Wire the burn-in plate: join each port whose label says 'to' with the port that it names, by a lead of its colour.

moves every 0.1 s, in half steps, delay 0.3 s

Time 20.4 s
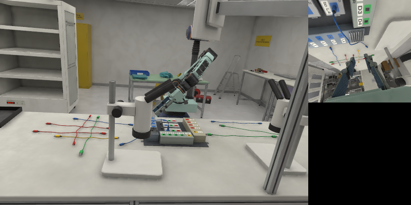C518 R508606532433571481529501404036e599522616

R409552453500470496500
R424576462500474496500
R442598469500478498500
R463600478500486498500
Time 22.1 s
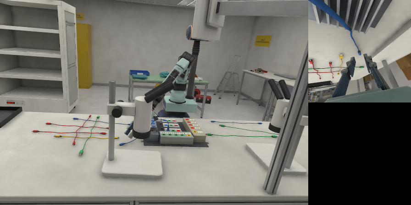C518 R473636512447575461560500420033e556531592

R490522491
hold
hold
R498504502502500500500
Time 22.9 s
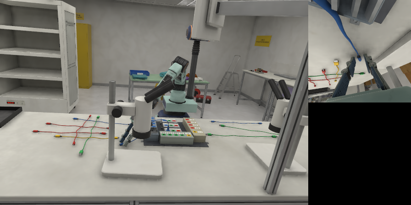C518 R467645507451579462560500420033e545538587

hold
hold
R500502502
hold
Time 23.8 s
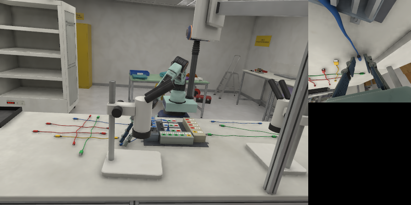C518 R467645507451579463560500420033e545539587

hold
hold
hold
hold
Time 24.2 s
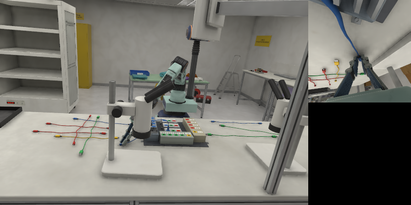C518 R467645507451579463560501420013e545539587

hold
hold
R509462511500502496500
R521424521504508492500
R530410530513518481500
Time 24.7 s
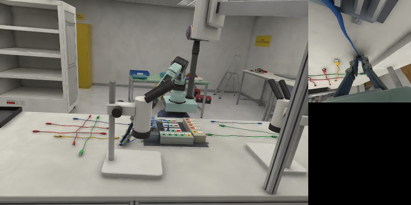C518 R467645507451579464560501420012e545539587

R532422530520528467500
R530430530522534457500
R530438532523534453500
R532440532521534451500
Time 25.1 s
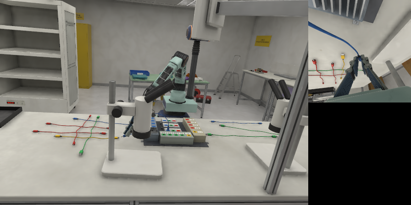C518 R472631512456586473553500415012e545530594

R532442534517534449500
R534448540515534449500
R536452544511534449500
R539460546509534446500e449520509
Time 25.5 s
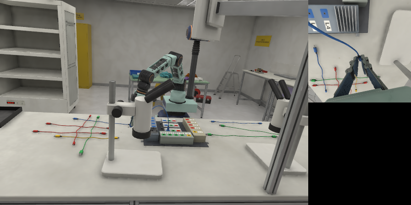C518 R478617519483598495530500405012e535531596

R541468550505534446500
R543482553501534446500
R547490559499532444500
R551500561497524444500
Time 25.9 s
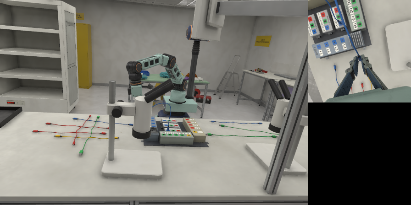C518 R486607528521598502505500400012e524535597

R553512561495518444500
R553538559495510452500
R545562553496502464500
R530578534497500480500
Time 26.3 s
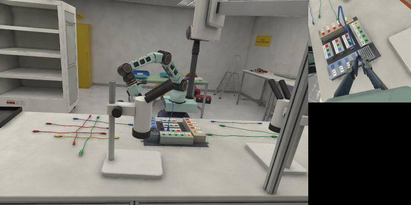C518 R495605539552585494487501401012e516531606

R511576513
R502550504
hold
hold
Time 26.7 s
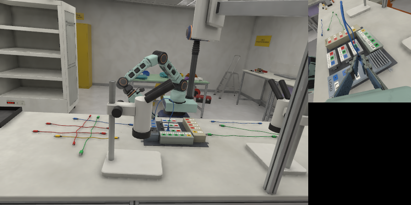C518 R505619550573567488483502401012e510532610

hold
hold
hold
R500500498
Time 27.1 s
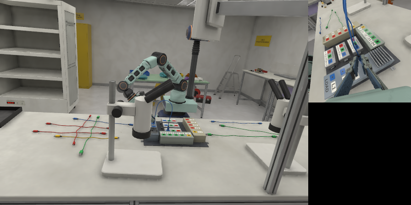C518 R505623550573567489483502401012e509534609

R500502496500500496500
R502506494500500492500
R502508492499500490500
R500510494498500492500
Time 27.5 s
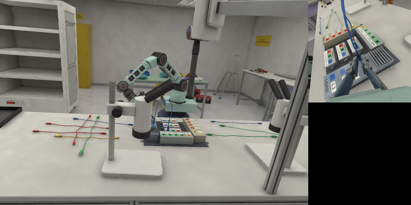C518 R505623550573567489483502401012e509534609

R500510498
R500510500
R500512502
R500512502e504504492
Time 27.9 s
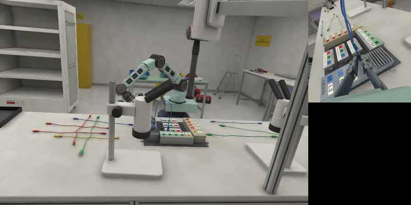C518 R505625548577563489483503401012e506538608

R500514500
R500516500502500502500
R500518500
R500520500
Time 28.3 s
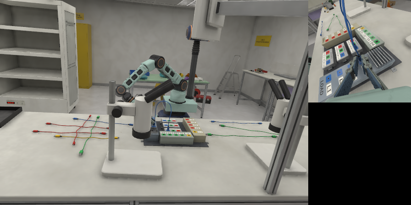C518 R505627548577562488483502401012e506539607

R500522500
R502526500
R502530500
R502528500
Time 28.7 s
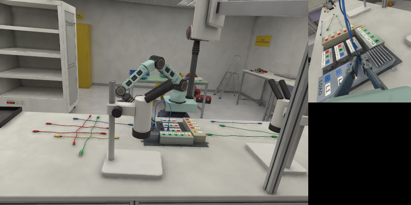C518 R505628548578562488483502401012e505540606

R500502498500500500500
R500502498502500502500
hold
hold
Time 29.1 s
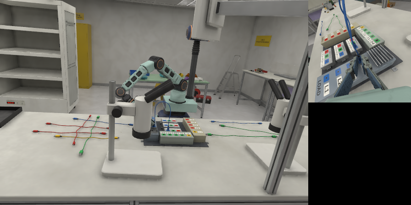C518 R505629548578561488483502401012e504541606

hold
hold
R502502500502500502511
R502502500502500504500
hold
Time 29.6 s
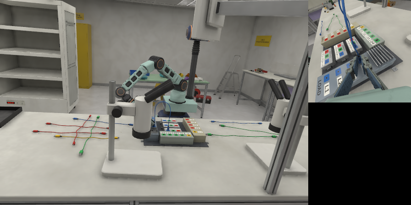C518 R505629548578562488483502401012e505541606

hold
hold
hold
R482470503501500512500
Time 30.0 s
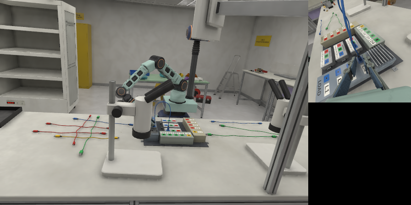C518 R505629548577563489483503401023e505540606

R466440504505500526500
R474428503507500544500
R488434499511500559500
R500436498512498565500
R504434498512498565513
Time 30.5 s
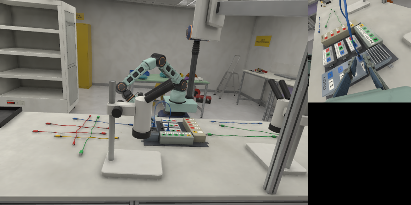C518 R501623549571570489483503402024e509535608

R506428498510500563500
R510422499509500555500
R522406499508498539500
R538400500505496524500
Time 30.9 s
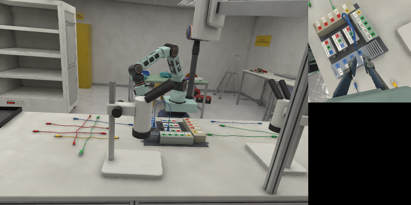C518 R501609549532595496482502402026e531516614

R570424504505494520500
R604458508505494524500
R622484509504494528500
R624496511504492528500
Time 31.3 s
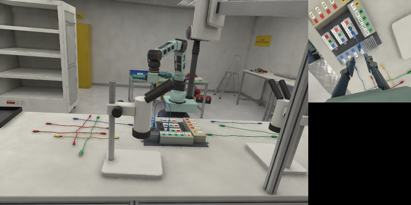C518 R505590549502600501482501402037e546508623

R620506511504492528500
R618516511504492530500
R616524511504494530500
R618532511504494530500
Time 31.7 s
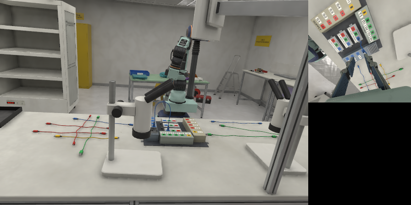C518 R526584551484599502486500401037e557503633

R612540510502494530500
R609546512502492530500
R609552512502492530500
R608554510502492530500
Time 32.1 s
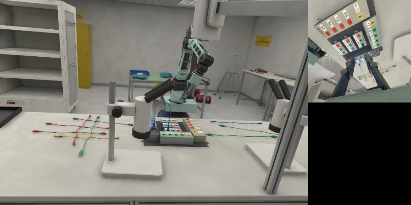C518 R554589554458591503492500400037e566503633

R603554512500494528500
R603556512500494530500
R603558512500492530500
R603560512498492530500
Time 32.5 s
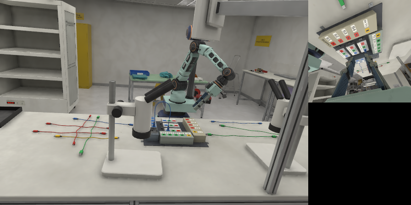C518 R578600556438578501498500400037e581510623

R599560512499492526500
R599564512499494522500
R597572512499494518500
R586578509499496512500
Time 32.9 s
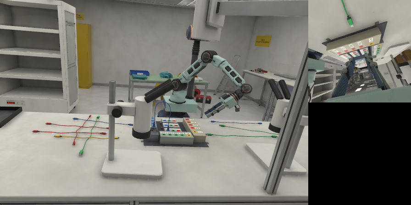C518 R601612558422562497503500400037e602526613

R554580507
R520574503
R502546500
hold
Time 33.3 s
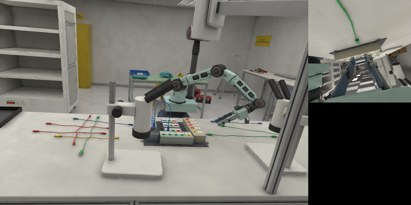C518 R620625560414551494507500400037e621549610

hold
R498500498
hold
R500500500
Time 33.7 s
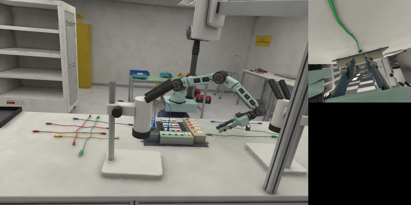C518 R625637561414550494507500400037e625558609

R490502499500498500500
R472506494
R455512489500498502500
R447520489498496502500
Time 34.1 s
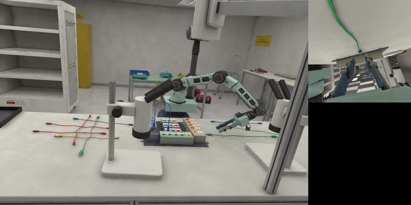C518 R624637561414550494507500400037e625557609

R450526491498496500500
R460532494
R476528495
R490518497
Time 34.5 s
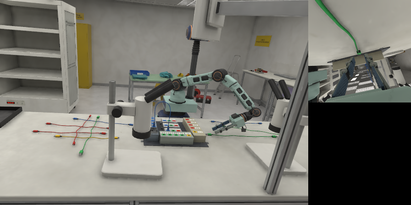C518 R616640559413549492509500400037e622554608

R498508500
R500504502
hold
R500504502502500500490
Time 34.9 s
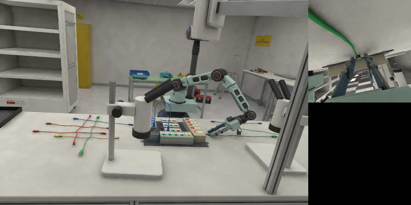C518 R610645558414550491510499401037e621554606

R500504502502500500490
R500504502500500500490
R500504502502500500471
R500504502502500498500
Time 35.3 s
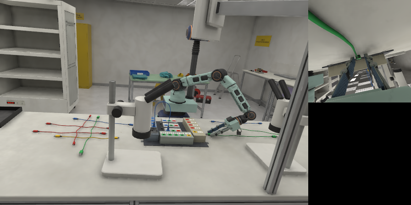C518 R610645558414549491510499401034e621554606

hold
hold
hold
hold
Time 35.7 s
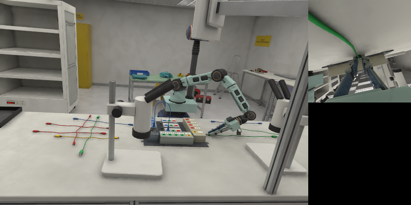C518 R610645558414550491510499401015e621554606

hold
R482466493
R461430484500500494500
R439412475501502484500
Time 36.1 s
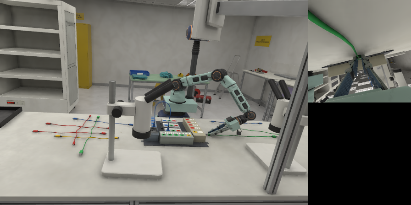C518 R610645558414550491511500401015e621554606

R429416472503502476500
R426420468506502466500
R426422468506502458500
R426426468505502454500
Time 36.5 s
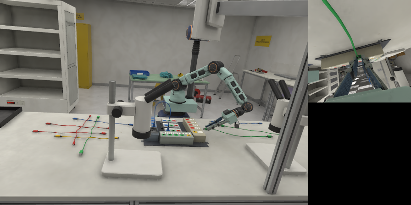C518 R600632554418556491510499401015e613541607

R426428468505502454500
R424428468505502454500
R422432467505502454500
R418434463505500452500
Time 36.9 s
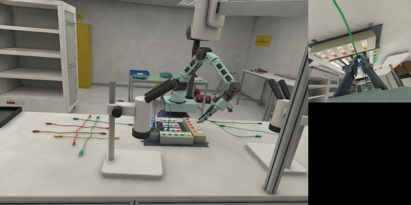C518 R584615547439579494509500400015e589519613

R416438463505500452500
R414446463505500454500
R410456463503500454500
R404470462503500454500
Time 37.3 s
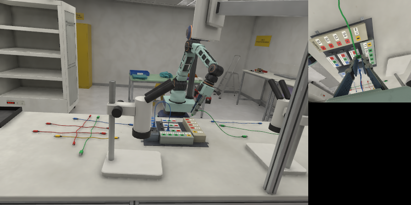C518 R567600540471596498509501400015e568509621

R400484460505500454500e431534448
R402504460505500454500
R406526463505502454500
R416554469504502458500
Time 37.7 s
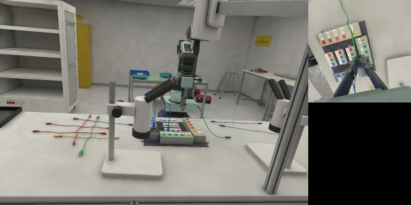C518 R547591532506600501509501400015e553510618

R431580474502500462500
R451602481502500470500
R469608488501500482500
R484602495500500492500
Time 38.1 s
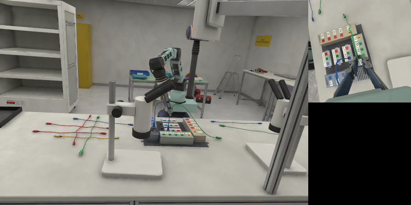C518 R527598525538592505508502400015e534524603

R494584498
R500548500
hold
hold
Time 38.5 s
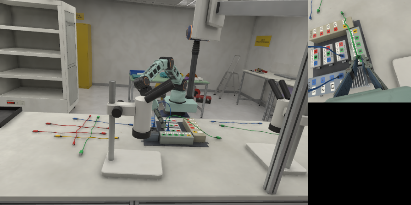C518 R521620522550586506509502400015e522539595

hold
hold
R500500500
hold
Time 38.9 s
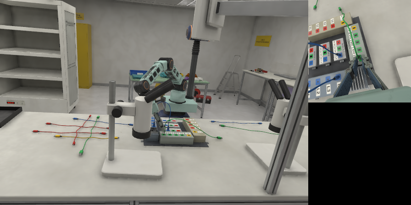C518 R521624522549587506509501400015e521541594

hold
R498504496
R498508494
R500512496
R500512498
R500510500
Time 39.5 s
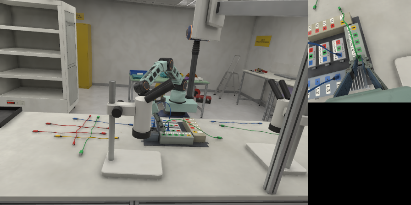C518 R521625521549587506509501400015e521541594

R500510500
R500510500
R500514500
R500516500
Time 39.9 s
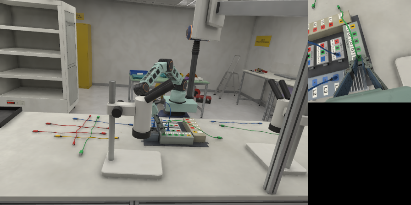C518 R521627521549587506509501400015e521543593

R500518500
R500520500
R500524500
R500526500
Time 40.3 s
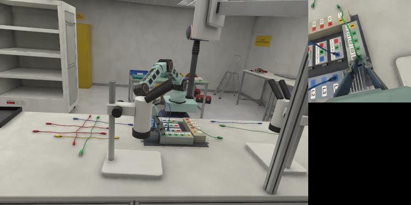C518 R521628521550587505509501400015e520543593

R500530500
R500528500
R500532500
R500504498500500500500
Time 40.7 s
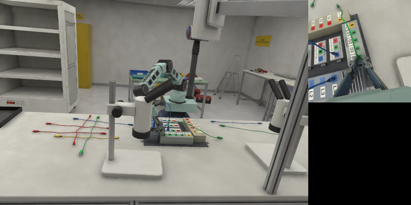C518 R521629521550586505509501400015e520544592

R500504498502500502500
hold
hold
hold
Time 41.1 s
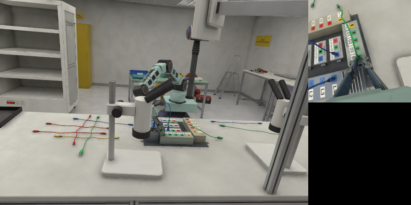C518 R521629521551586505509501400015e520544593

hold
R500500500
hold
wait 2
R500500498500500500511
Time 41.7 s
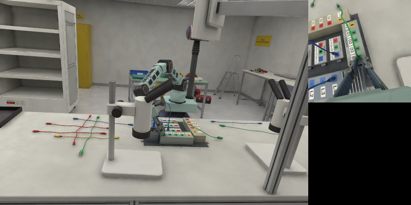C518 R521629521550587506509501400015e520544592

hold
R500502500
hold
hold
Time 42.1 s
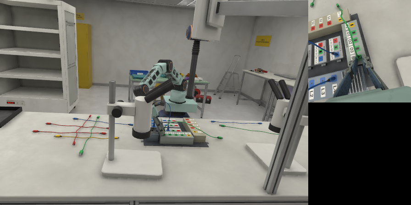C518 R521629521550587506509501400023e520544592

hold
R488460499
R476420499
R478394499
R488386499500502500500
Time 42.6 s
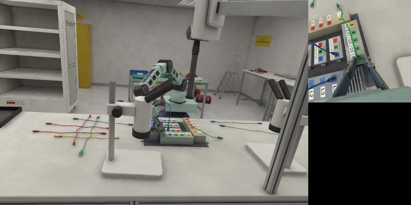C518 R521630521550587506509501400026e520544592

R498382498500504502500
R504384500502508504510
R514392503501522510500
R524406505501538516500
